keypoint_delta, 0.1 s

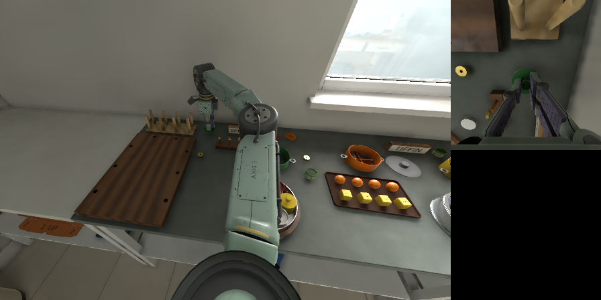R -79 486 662, 0 100 0, 13 0 99, 14. Base. Camera 552, 0 70 71, 100 0 0

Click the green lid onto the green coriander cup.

R508476487502501514499501486 B500500500
